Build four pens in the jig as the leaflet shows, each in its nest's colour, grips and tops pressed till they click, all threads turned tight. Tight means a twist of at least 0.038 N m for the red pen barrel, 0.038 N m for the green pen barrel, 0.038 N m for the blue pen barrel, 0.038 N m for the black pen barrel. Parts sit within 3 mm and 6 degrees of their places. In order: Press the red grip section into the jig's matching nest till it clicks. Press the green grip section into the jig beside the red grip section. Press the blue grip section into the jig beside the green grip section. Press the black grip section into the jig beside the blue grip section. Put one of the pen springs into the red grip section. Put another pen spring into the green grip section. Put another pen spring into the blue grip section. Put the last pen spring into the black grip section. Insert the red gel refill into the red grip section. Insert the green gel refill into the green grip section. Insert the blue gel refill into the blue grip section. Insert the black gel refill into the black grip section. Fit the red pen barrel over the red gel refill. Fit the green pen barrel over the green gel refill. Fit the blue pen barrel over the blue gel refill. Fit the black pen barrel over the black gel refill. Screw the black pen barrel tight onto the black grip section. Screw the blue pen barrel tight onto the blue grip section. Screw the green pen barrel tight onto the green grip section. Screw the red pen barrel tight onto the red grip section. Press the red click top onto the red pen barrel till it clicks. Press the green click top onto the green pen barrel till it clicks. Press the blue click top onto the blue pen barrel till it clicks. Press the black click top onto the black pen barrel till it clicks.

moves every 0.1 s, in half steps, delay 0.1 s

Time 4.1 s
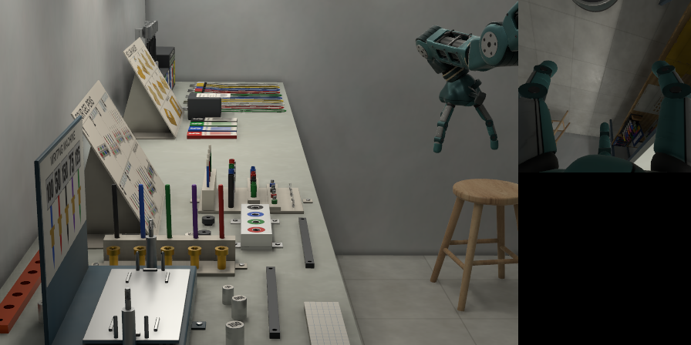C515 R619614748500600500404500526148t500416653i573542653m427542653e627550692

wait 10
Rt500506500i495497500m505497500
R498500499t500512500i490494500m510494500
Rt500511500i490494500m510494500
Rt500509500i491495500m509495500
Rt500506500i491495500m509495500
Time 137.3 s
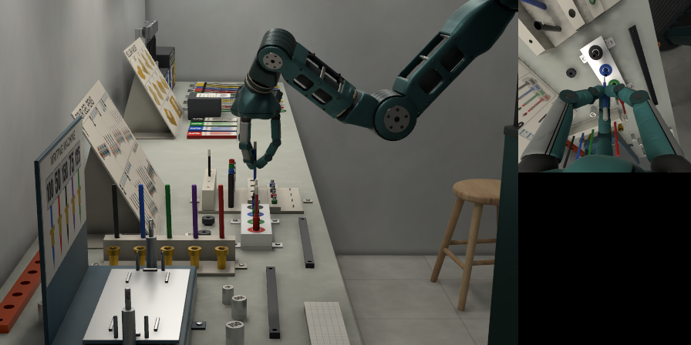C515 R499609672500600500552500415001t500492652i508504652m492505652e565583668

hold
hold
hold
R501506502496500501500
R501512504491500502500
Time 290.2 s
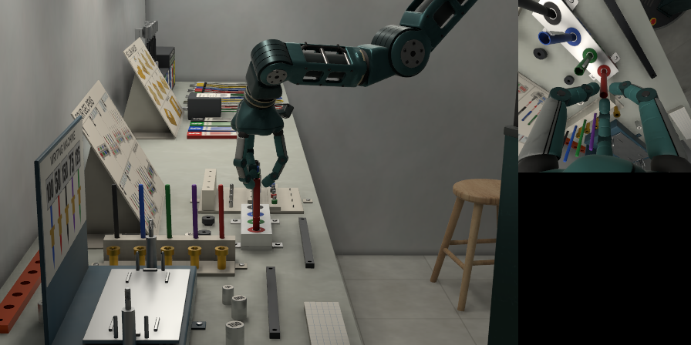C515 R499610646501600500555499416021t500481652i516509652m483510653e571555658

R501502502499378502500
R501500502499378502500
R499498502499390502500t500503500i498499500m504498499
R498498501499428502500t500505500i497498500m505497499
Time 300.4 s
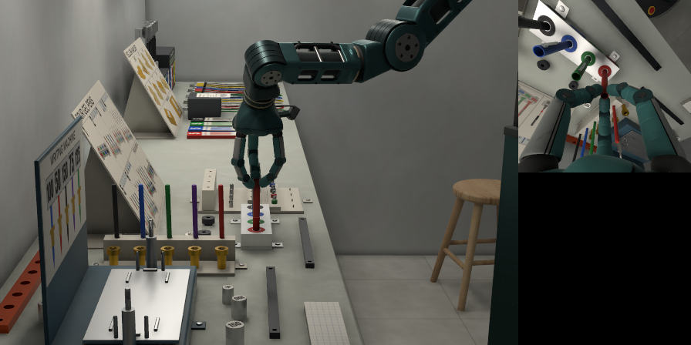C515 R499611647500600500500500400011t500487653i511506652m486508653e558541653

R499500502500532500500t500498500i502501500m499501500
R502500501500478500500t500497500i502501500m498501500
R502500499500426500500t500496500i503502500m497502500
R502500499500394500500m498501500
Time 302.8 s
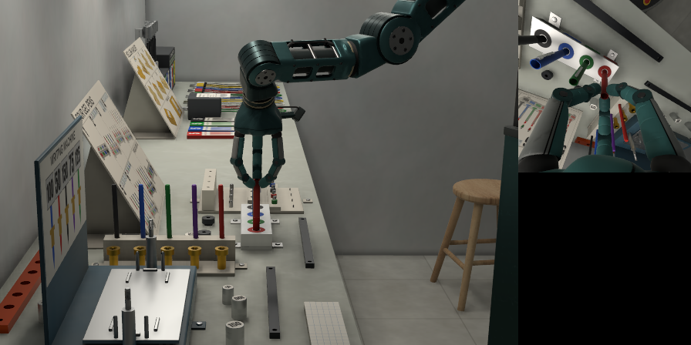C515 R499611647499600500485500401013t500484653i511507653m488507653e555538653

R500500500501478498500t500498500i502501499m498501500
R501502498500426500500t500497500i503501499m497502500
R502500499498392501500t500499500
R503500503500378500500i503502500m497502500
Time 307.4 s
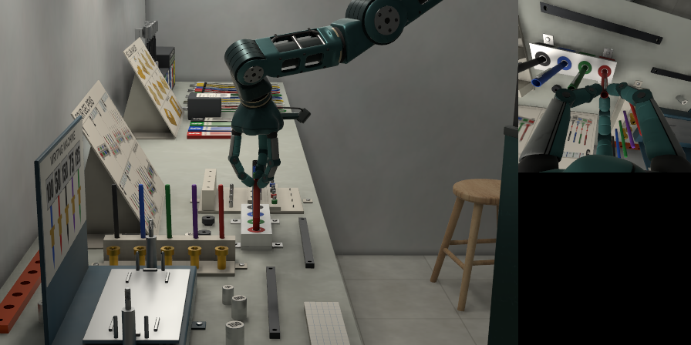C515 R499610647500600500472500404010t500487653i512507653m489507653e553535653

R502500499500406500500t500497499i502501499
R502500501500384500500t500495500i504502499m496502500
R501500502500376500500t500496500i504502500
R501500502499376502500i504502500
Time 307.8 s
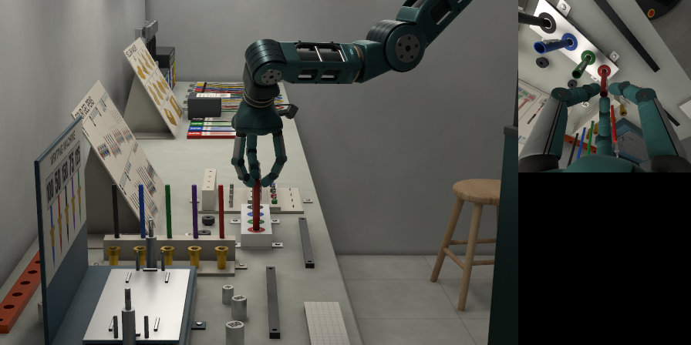C515 R499610647501600500542500409018t500482652i515509652m486508652e569553657

R501500502499376502500i501501500m498501500
R501500502500378500500
R500500500500378500500
R499500502499398502500t500504500i497498500m503498500
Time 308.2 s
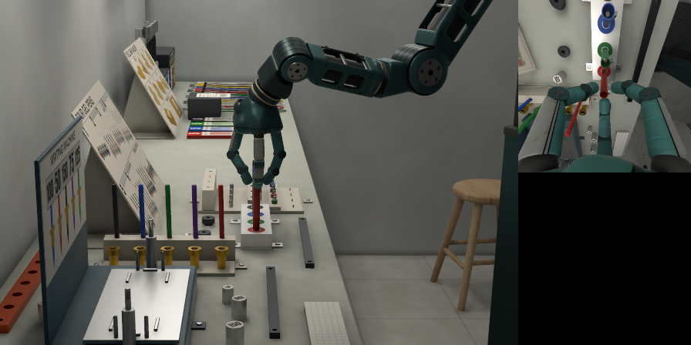C515 R499610647501600500597499475023t500481652i517510652m484509652e578561665

R498498501499442504500
R499498502499480502500t500504500i497498500
R500500500t500504500i496498500m504498500
Rt500504500
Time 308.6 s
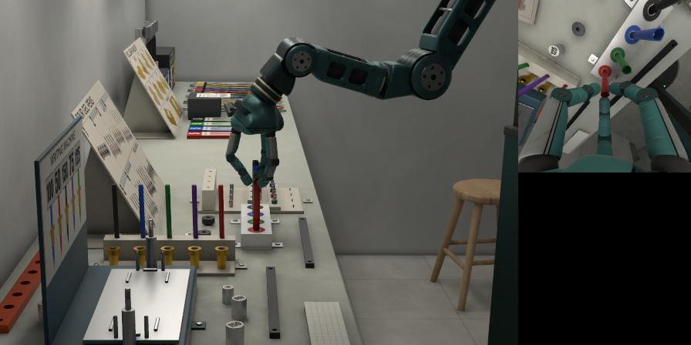C515 R499610647499600500599501511016t500484652i515509652m486508652e579562667

Rt500504500i496498500m504498500
Rt500499500i496498500m499500500
Rt500501500i499500500m501500500
Rt500505498i496497497m506497497
Rt500509496i492495495m511494494
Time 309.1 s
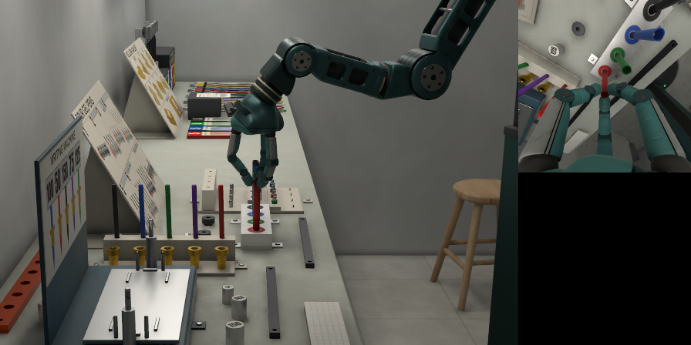C515 R499610647500600500599500511010t500487653i511506652m488507653e579562667

R500500500500506500500
R502500501500520500500
R502500501500534500500i492495495
R502500501500546500500
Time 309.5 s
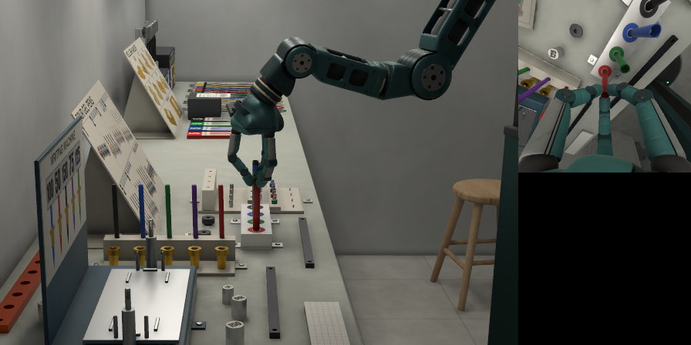C515 R499610647500600500600500499008t500488652i511506652m489506652e579562666

R500500500501550498500
R500500500500544500500
R500500500500530500500
R500498500500516500500t500508496i491495495m510494494
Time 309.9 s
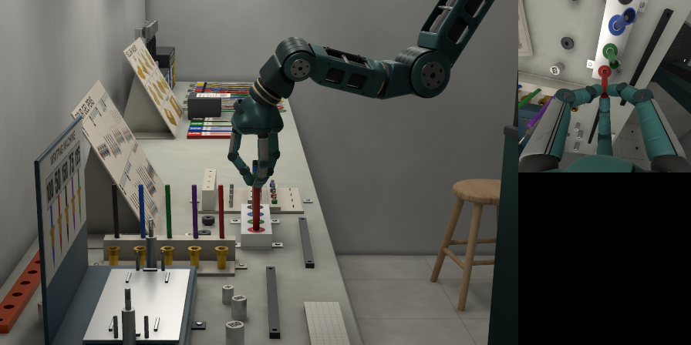C515 R499610647500600500596500471008t500488652i510506651m489506652e578561664

Rt500509495i490494494m511493493
Rt500510495i488493494m513492493
hold
Rt500506497i493496496m508495496
Rt500501499i499499499m501499499
R500500500t500499500i501500500m499500500
Rt500499500i501501500m499501500
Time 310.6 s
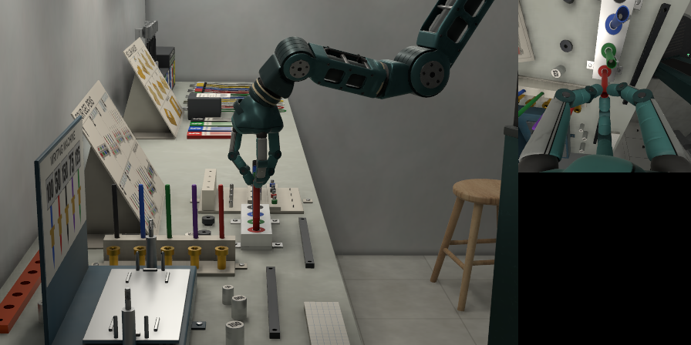C515 R499610647500600500594500467012t500486652i512507652m487507653e577561663

Rt500498500i502501500m499501500
Rt500497499i502501499m498501499
Rt500496500i504502499m497502499
Ri503502500
Rt500497501
Ri501501501m499501501
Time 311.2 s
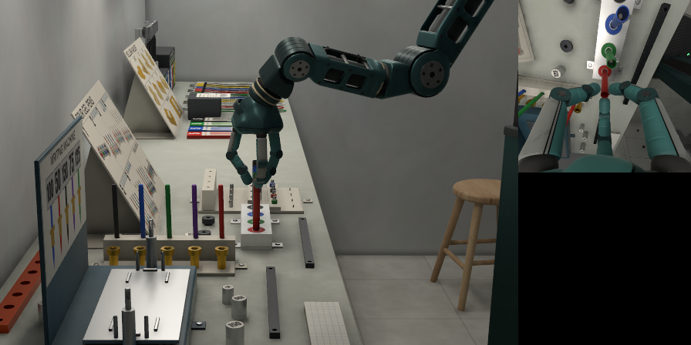C515 R499610647500600500594500467018t500483652i515509651m485509652e577561663

R502496501500510500500t500499500i501501501m499501501
R502486501500532500500t500504499i497498499m503498499
R500476500500552500500t500501500i500500501m501500500
R500466500500562500500t500502499i498499499m503498499
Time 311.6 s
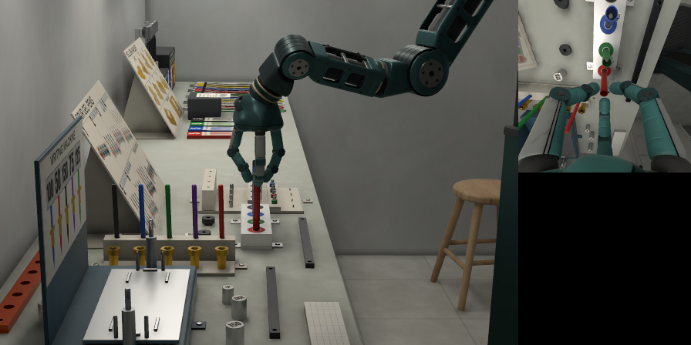C515 R499608647500600499586500449017t500484652i515508652m485509652e576559661

R500466508501564498500t500505498i493496497m507496497
R503478528501564498500t500501500i499499500m501500500
R507490552500556500500t500503499i496498498m503498498
R513498578500532500500t500497502i503502502m496502502
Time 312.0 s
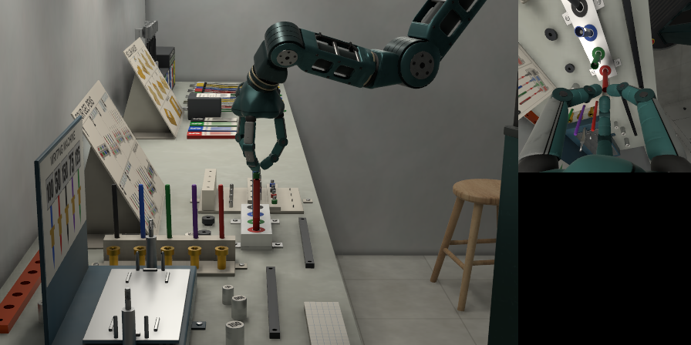C515 R500603652499600499556500417011t500486651i512507651m488507651e571556660

R515500599
R516500610t500497501
R516500610
R516500610
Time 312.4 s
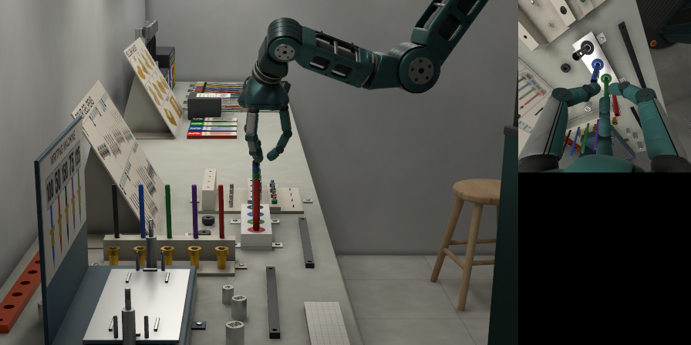C515 R503603673500600499552499414017t500483652i514508652m486508652e575561670

R515504609
R515514607
R516528605
R515544599502500501500
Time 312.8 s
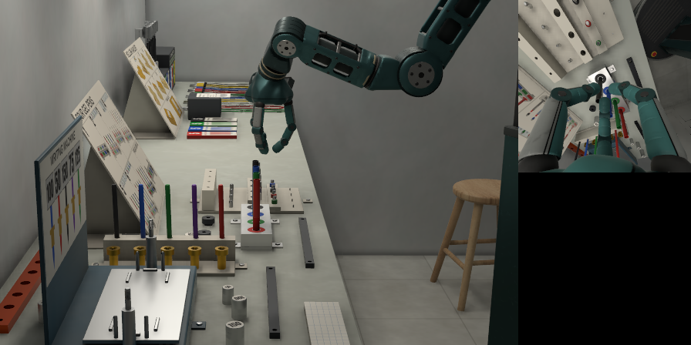C515 R506605693500600499552499415017t500483652i514508652m485508652e578563677

R513558590
R511570584
R511576569
R509578552
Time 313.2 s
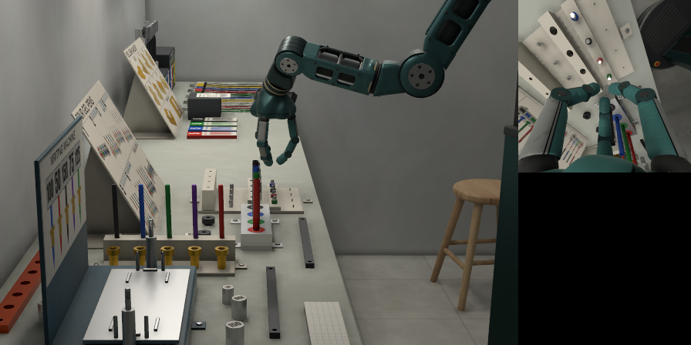C515 R509619713500600499552499415017t500483652i514508652m485508652e582565686

R504568532
R500546515
R499526502
R501514498
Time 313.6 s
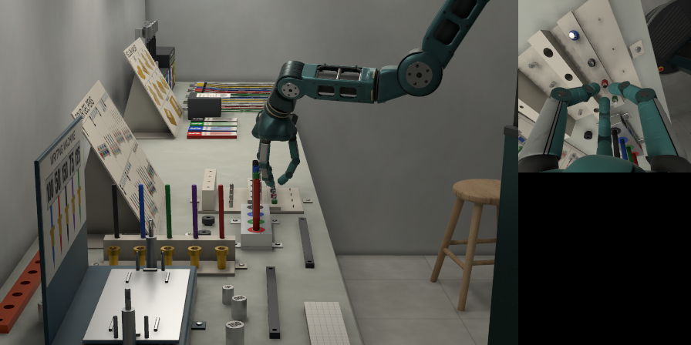C515 R509630718500600500552500415017t500483652i514508652m485508652e582564687

hold
hold
R500500500
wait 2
R500506500
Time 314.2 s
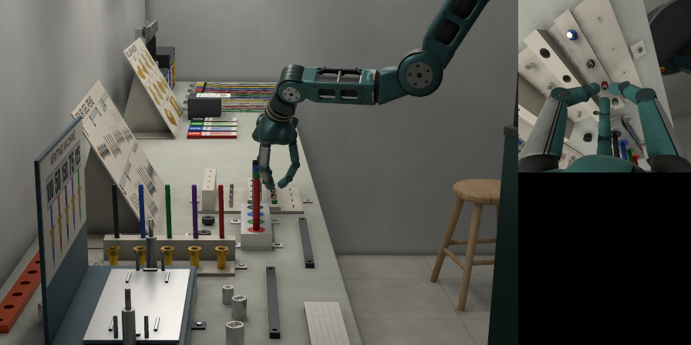C515 R509631717500600500552500415017t500483652i514508652m485508652e582564687

R500514500
R500518500
R500518500t500502500i498499500m502499500
R500512500t500505500i496498500m504498500
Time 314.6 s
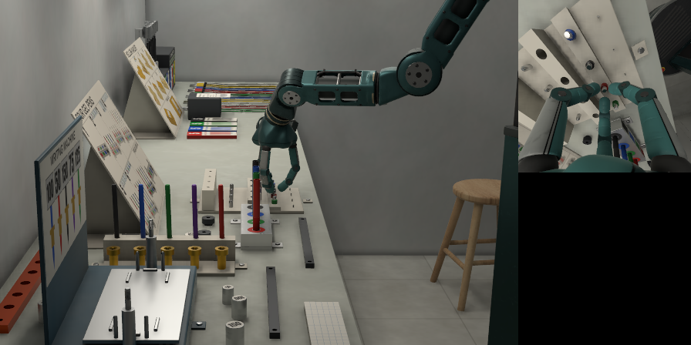C515 R509633717500600500552500415017t500483652i514508652m485508652e582564687

R500508500
Rt500505500i496498500m504498500
Rt500505500i496498500m504498500
Rt500505500i496498500m504498500
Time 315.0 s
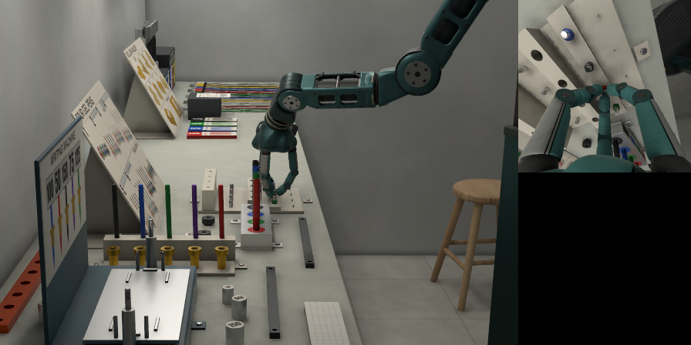C515 R509635717500600500552500415007t500489652i510506653m489506652e581564688

R502502501t500501499i498499499m502499499
Rt500504497i494496496m506497496
R500504500
hold
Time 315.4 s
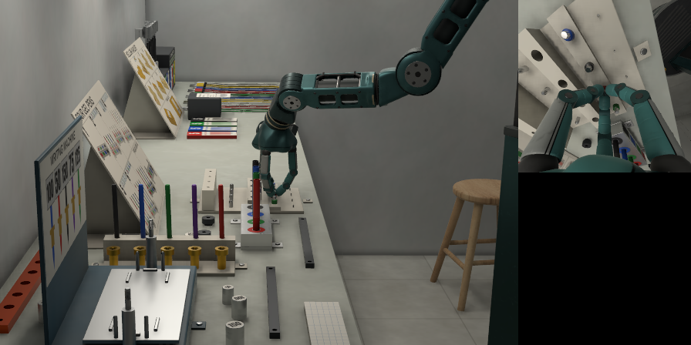C515 R509635717500600500552500415005t500490652i509505652m490505652e582564688

R500502500i495497497
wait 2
R500492500
R501478498
R499454496
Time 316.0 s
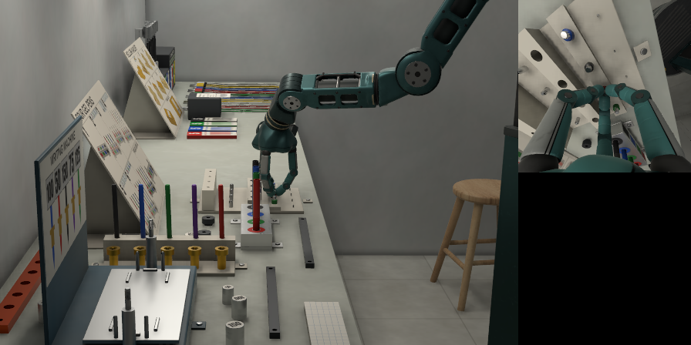C515 R509634717500600500552500415004t500490652i509505652m491505652e582564687

R499436487
R494422467
R492416446
R490418429
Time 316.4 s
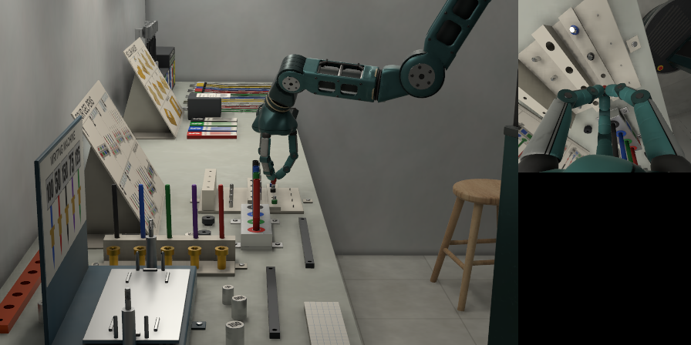C515 R509623714499600500552500415004t500490652i509505652m491505652e583565686

R488426420
R486432413
R487440410
R486452403
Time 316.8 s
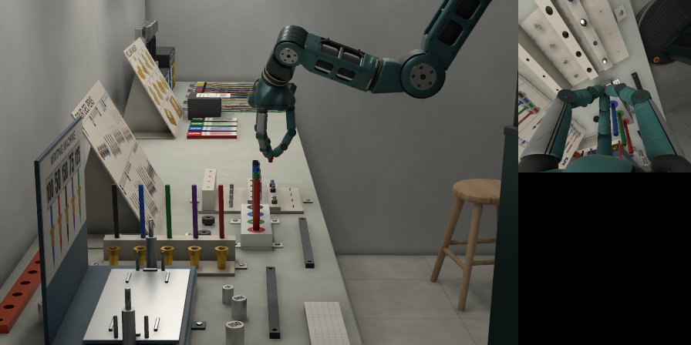C515 R506606696499600500552501415004t500490652i509505652m491505652e579563678

R484466396
R483482392
R484494390
R484500390
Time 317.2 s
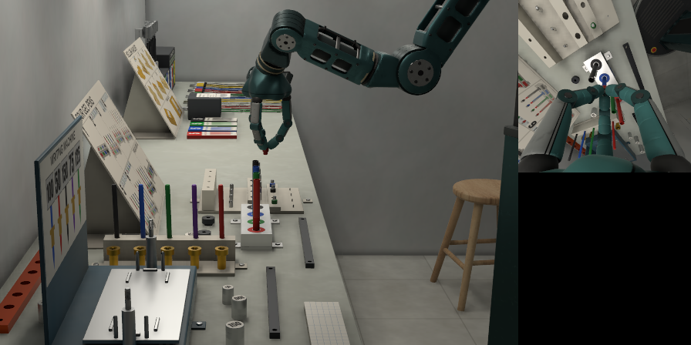C515 R503599674500600500552500415004t500490652i509505652m491505652e574560669

R485500393
R486500403
R489502416
R493508442
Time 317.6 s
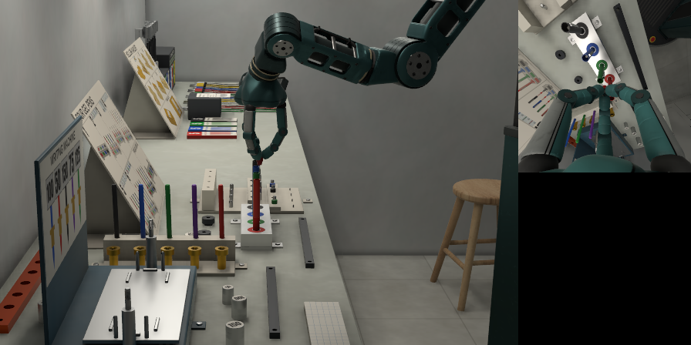C515 R500600653500600500552500415004t500490652i509505652m491505652e569554659

R496512468
R497512487
R499506498
hold
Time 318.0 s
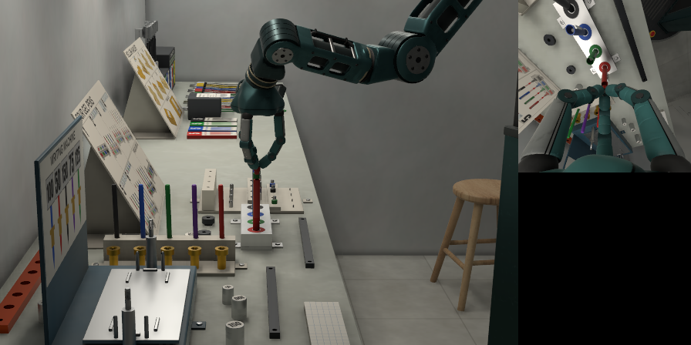C515 R499602647500600500552500415004t500490652i509505652m491505652e568553657

hold
R500500500
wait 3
R500502500
R502506501
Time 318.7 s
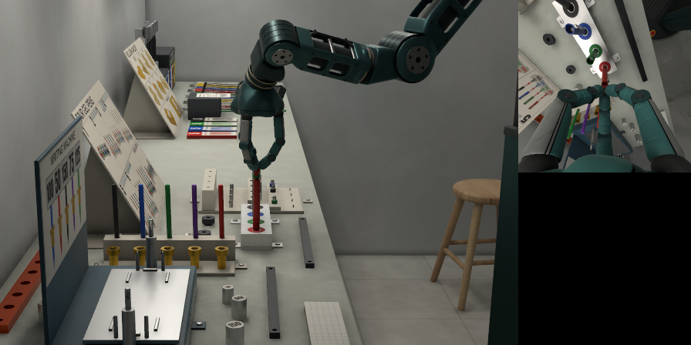C515 R499602647500600500552500415004t500490652i509505652m491505652e569553657

R502510501
R500512500
R500510500
R500508500
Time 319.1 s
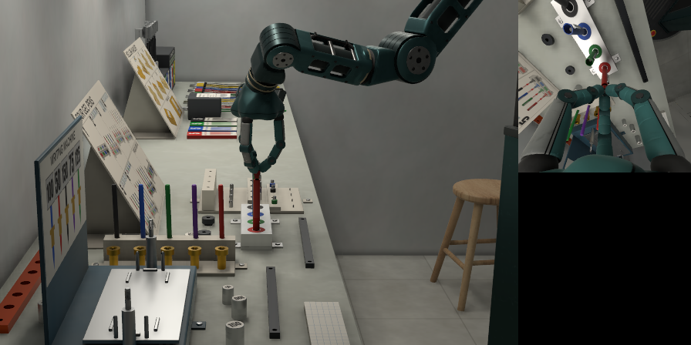C515 R499604647500600500552500415004t500490652i509505652m491505652e569553657

R500506500
hold
hold
hold
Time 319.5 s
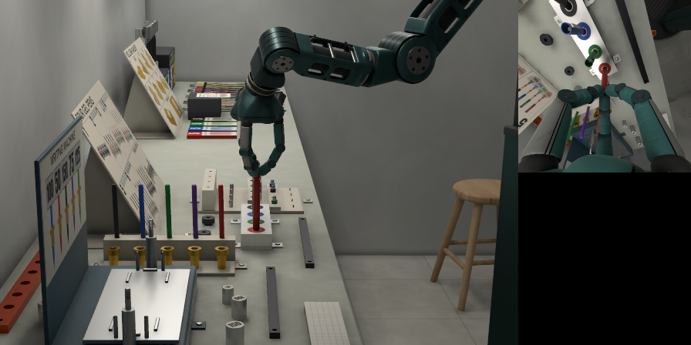C515 R499605647500600500552500415004t500490652i509505652m491505652e569553657

R502508501t500508496i490494494m510494494
R502516501t500514492i482489488m518489488
R504522501t500518489i477487483m522487484
R504526501i478487484
R504526501
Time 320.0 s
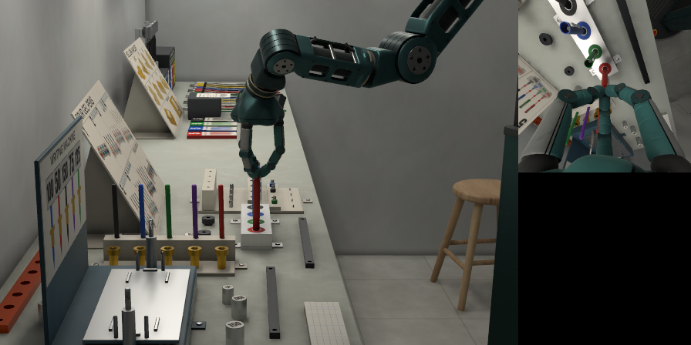C515 R499606647499600500552500415002t500491651i508505651m491505651e569553657

Rt500516491
R501514502t500512493i483490489m517490489
R501504502t500508496i488493494m512493494
R499498502t500507497i491495495m510494495
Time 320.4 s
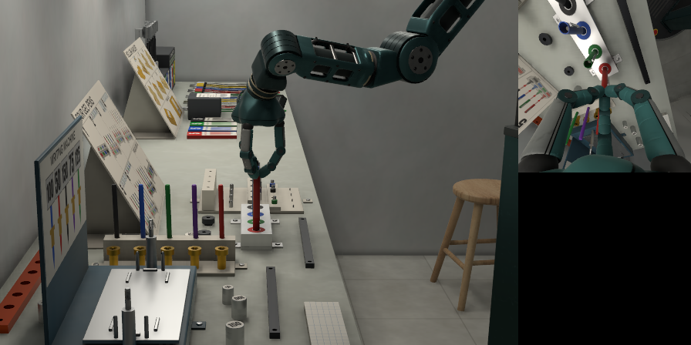C515 R499606647499600500552500415002t500491651i508505651m491505651e569554657

R500494500i489494494m511494494
Rt500509496i488493493m512493493
Rt500510495i487492492m513492492
Rt500511494i486492491m514492491
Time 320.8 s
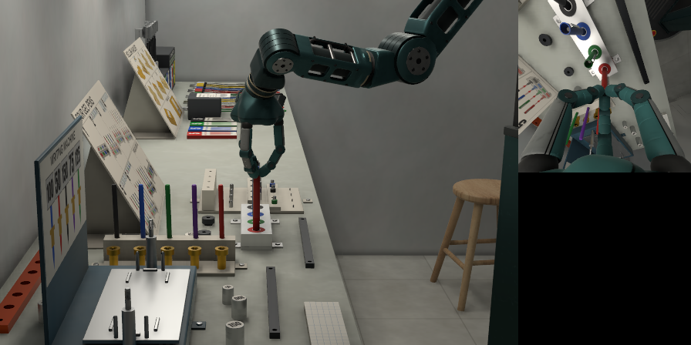C515 R499606647500600500552500415003t500491652i508505652m491505652e569553657

Ri485491490m515491490
Rt500509495i488493493m512493493
Rt500503499i496498498m504498498
Rt500499500i501500500m499500500
Rt500499500i501501500m499501500
Rt500498500i501501500m499501500
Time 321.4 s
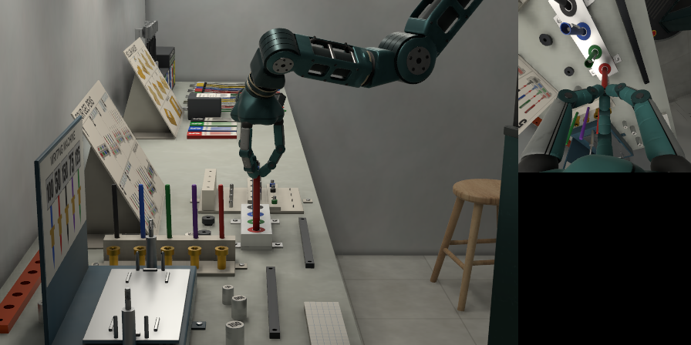C515 R499606647500600500552500415007t500489652i510506652m489506652e569553657

Rt500498499i502501499m498501499
Rt500496499i503502499m497502499
Rt500496500m498501500
Ri503501501m498501501
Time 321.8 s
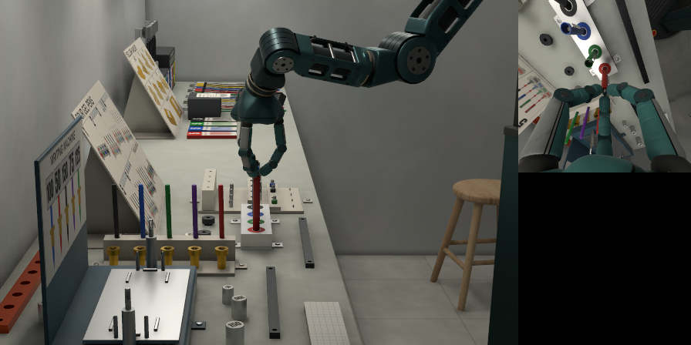C515 R499605647500600500552500415013t500485652i512507651m487507651e569553657

Rt500498501
R500498500
R500490500m499500500
R499478502
R501472504
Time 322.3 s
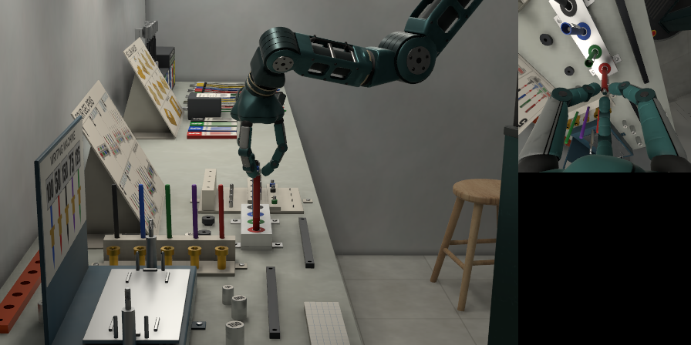C515 R499605647500600500552500415016t500484652i514508652m486508652e569553657

R503472513
R508482533
R511492559
R515500585
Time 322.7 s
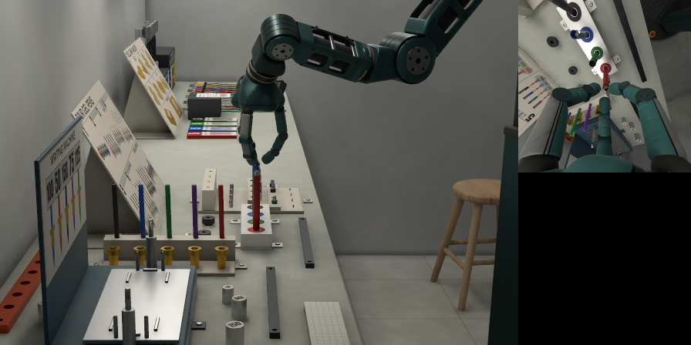C515 R500599651500600500552500415016t500484653i514508652m486508652e570555660

R518500604
R520502613
R520504613
R520514611
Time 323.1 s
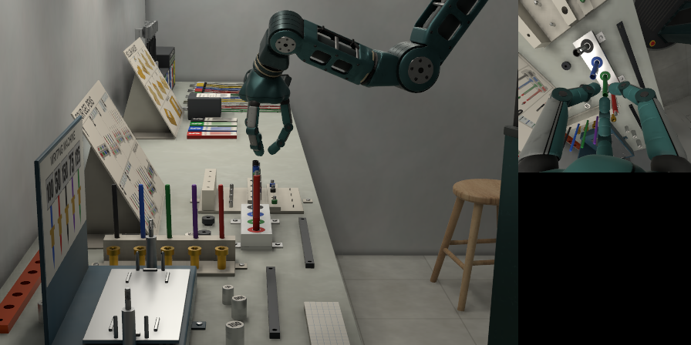C515 R503600673500600499552500415016t500484653i514508652m486508652e576561671

R519530607
R517548600
R515562591
R514576578
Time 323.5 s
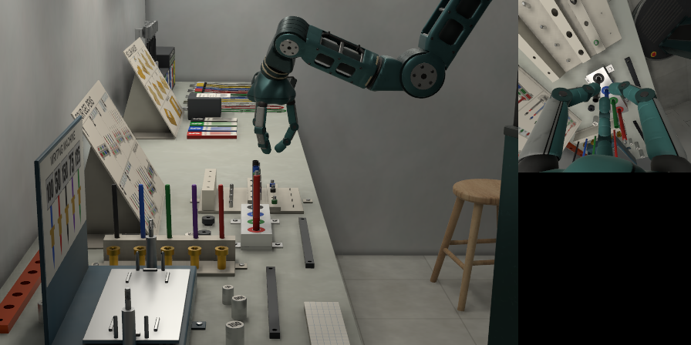C515 R507607694500600499552500415016t500484653i514508652m486508652e581564680

R512586563
R508586541
R503578519
R501558504
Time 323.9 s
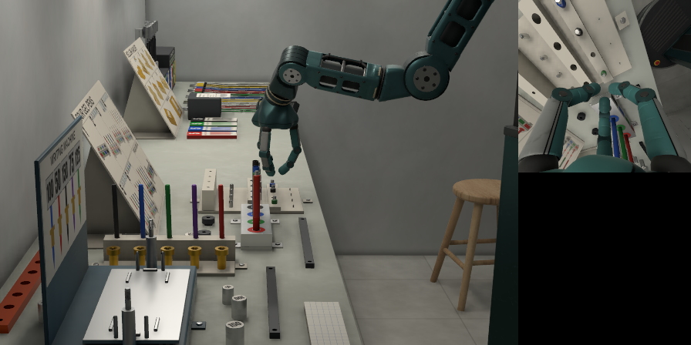C515 R509624706500600499552499415016t500484653i514508652m486508652e584566683

R500534500
R501516498
R500508500
hold
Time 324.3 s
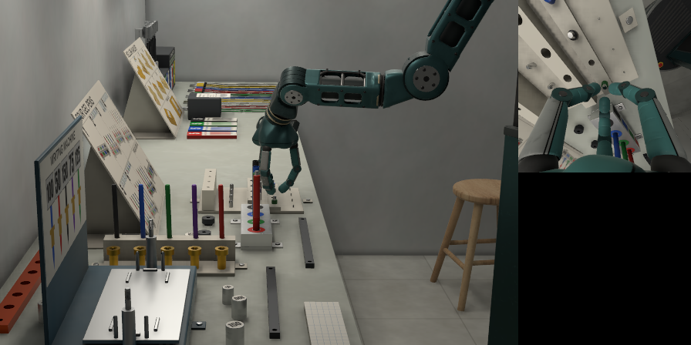C515 R509631706500600500552500415016t500484653i514508652m486508652e584565683

hold
hold
R500506500
R500514500
R500518500
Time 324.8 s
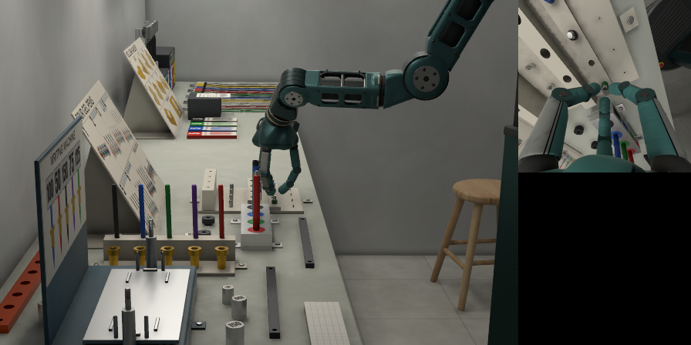C515 R509632706500600500552500415016t500484653i514508652m486508652e584565683

R500518500t500503500i498499500m502499500
R500512500t500505500i496498500m504498500
R500506500t500505500i496497500
R500502500t500505500i495497500m504498500
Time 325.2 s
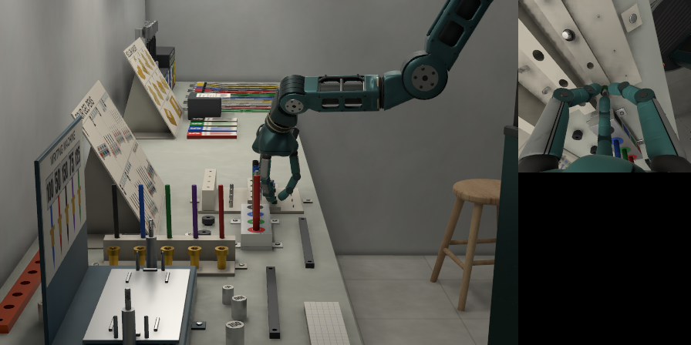C515 R509635706500600500552500415011t500487653i512507653m488507652e583565683

Rt500505500i495497500m504498500
R500502500t500503500i497499500m504497500
Rt500503498i496498497m504498498
R501504498t500504497i493496496m506497496
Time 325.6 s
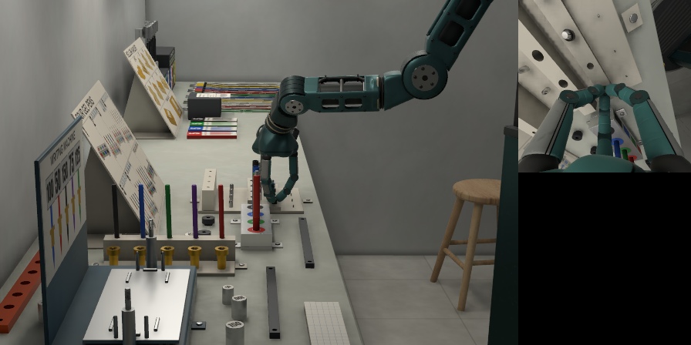C515 R509635706500600500552500415005t500490653i509505653m490506653e583565683

hold
R500504500i494497497
hold
hold
R500492500
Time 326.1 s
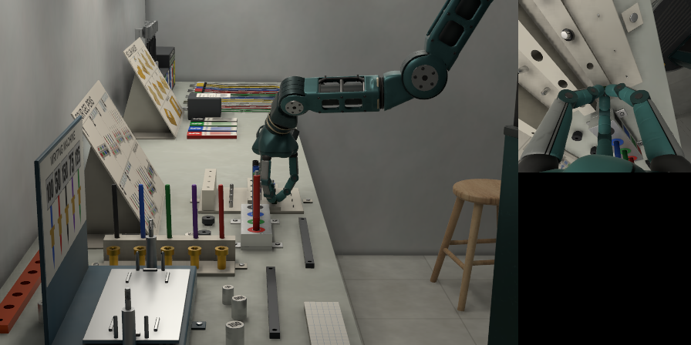C515 R509635706500600500552500415004t500490652i509505653m490506652e583565683

R500476500
R500452500
R501430498
R498414485
